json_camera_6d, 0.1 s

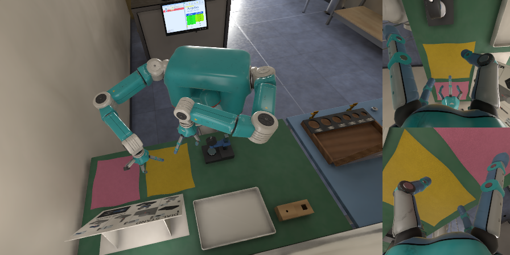R -245 195 970, 7 58 81, -15 -80 58, 76, tips 0 -45 123, 93 0 111, 0 44 123, -93 0 111. L -10 53 857, 7 57 82, 78 48 -40, 75, tips 0 44 123, 93 0 111, 0 -44 123, -97 0 108. Base. Camera 980, -7 -58 -81
{"right": {"position": [-0.245, 0.195, 0.970], "rotation": [-0.986, 0.162, -0.031, -0.149, -0.798, 0.584], "gripper": 0.076, "thumb": [0.000, -0.045, 0.123], "index": [0.093, 0.000, 0.111], "middle": [0.000, 0.044, 0.123], "ring": [-0.093, 0.000, 0.111]}, "left": {"position": [-0.010, 0.053, 0.857], "rotation": [0.617, -0.668, 0.416, 0.784, 0.477, -0.398], "gripper": 0.075, "thumb": [0.000, 0.044, 0.123], "index": [0.093, 0.000, 0.111], "middle": [0.000, -0.044, 0.123], "ring": [-0.097, 0.000, 0.108]}, "base": [0.000, 0.000, 0.000]}

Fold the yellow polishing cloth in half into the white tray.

{"right": {"position": [-0.248, 0.217, 0.985], "rotation": [-0.961, 0.254, -0.106, -0.267, -0.772, 0.576], "gripper": 0.076, "thumb": [0.000, -0.045, 0.123], "index": [0.096, 0.000, 0.108], "middle": [0.000, 0.045, 0.123], "ring": [-0.096, 0.000, 0.108]}, "left": {"position": [-0.025, 0.077, 0.879], "rotation": [0.789, -0.531, 0.307, 0.610, 0.622, -0.491], "gripper": 0.076, "thumb": [0.000, 0.045, 0.123], "index": [0.097, 0.000, 0.108], "middle": [0.000, -0.045, 0.123], "ring": [-0.097, 0.000, 0.108]}, "base": [0.000, 0.000, 0.000]}
